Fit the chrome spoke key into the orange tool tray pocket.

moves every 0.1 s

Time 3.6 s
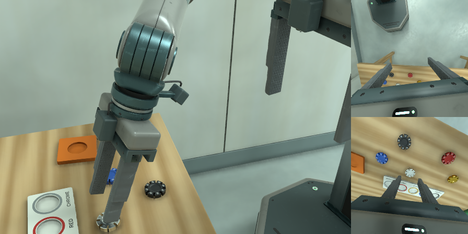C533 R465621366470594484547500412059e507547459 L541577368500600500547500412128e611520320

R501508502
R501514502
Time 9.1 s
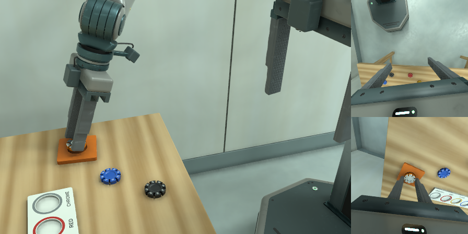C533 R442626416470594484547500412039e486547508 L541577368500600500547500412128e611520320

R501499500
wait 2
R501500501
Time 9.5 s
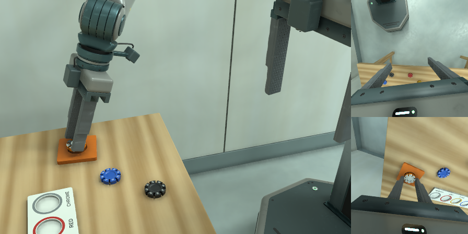C533 R442626416470594484547500412039e486547507 L541577368500600500547500412128e611520320

R502501502
R502502502
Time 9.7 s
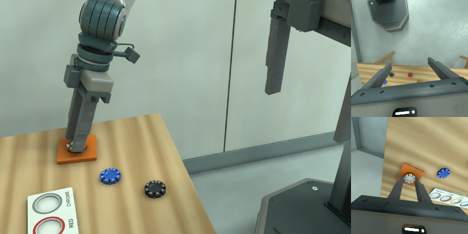C533 R442626416470594484547500412039e486547507 L541577368500600500547500412128e611520320

R501502502
R501502501
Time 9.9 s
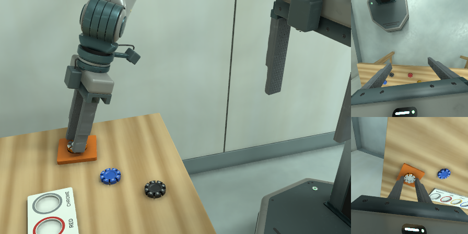C533 R442627416470594484547500412039e486547508 L541577368500600500547500412128e611520320

R501502501
R501502500
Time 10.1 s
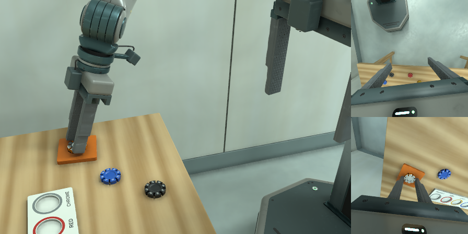C533 R442628416470594484547500412039e486548508 L541577368500600500547500412128e611520320

R501502501
hold
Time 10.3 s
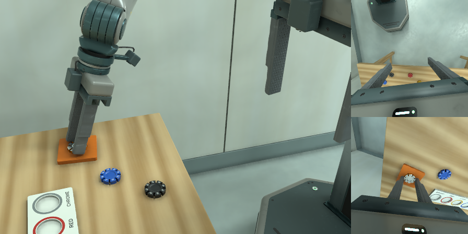C533 R442628416470594484547500412039e486548507 L541577368500600500547500412128e611520320

hold
hold
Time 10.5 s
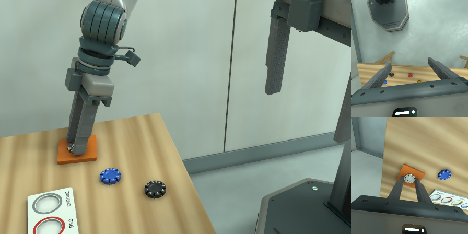C533 R442628416470594484547500412039e486548507 L541577368500600500547500412128e611520320

R500499501500500500519
hold
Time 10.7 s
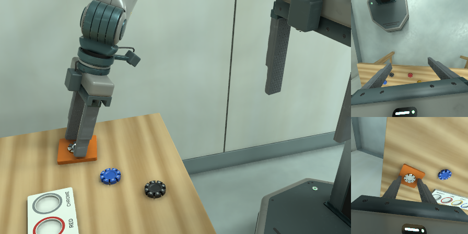C533 R442628416470594484547500412058e486548507 L541577368500600500547500412128e611520320

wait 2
R501498501
R501492501
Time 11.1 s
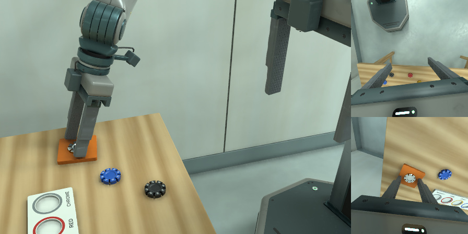C533 R442628416470594484547500412058e486548507 L541577368500600500547500412128e611520320

R501484501
R501470501
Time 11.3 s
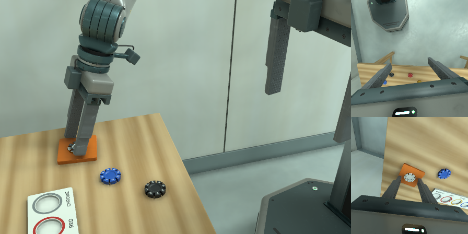C533 R442626416470594484547500412058e486547508 L541577368500600500547500412128e611520320

R501458501 L501499501
R501448501
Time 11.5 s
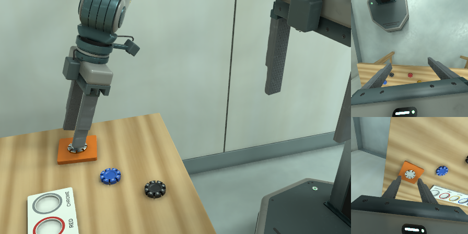C533 R442620416470594484547500412058e485544508 L541577368500600500547500412128e611520320

R501447501
R501456501
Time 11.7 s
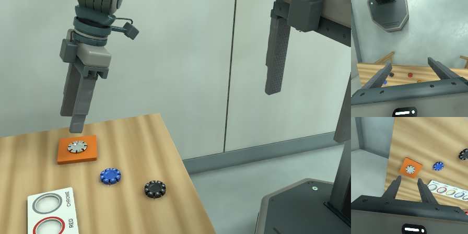C533 R442611416470594484547500412058e485539509 L541577368500600500547500412128e611520320

R501469501
R501483501
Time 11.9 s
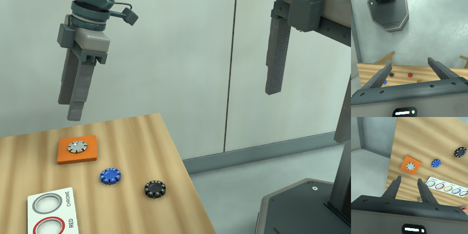C533 R442605416470594484547500412058e485536509 L541577368500600500547500412128e611521320

hold
hold
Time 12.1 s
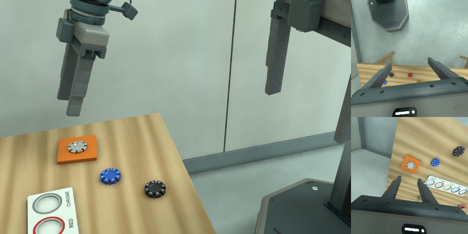C533 R442603416470594484547500412058e485535509 L541577368500600500547500412128e611521320

hold
hold
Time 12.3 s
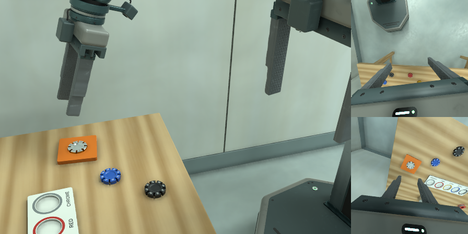C533 R442603416470594484547500412058e485535509 L541577368500600500547500412128e611521320

hold
hold
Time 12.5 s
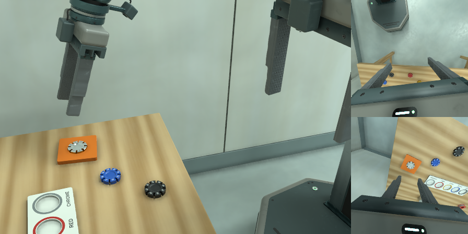C533 R442603416470594484547500412058e485535509 L541577368500600500547500412128e611521320

hold
hold
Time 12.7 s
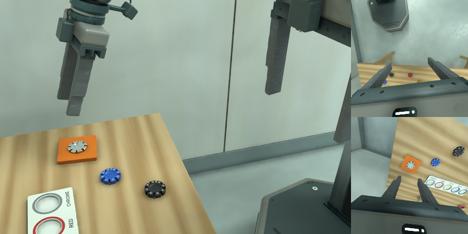C533 R442603416470594484547500412058e485535509 L541577368500600500547500412128e611521320

hold
hold
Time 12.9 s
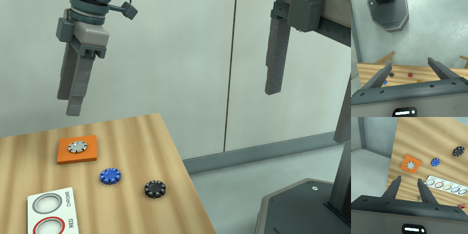C533 R442603416470594484547500412058e485535509 L541577368500600500547500412128e611521320

done
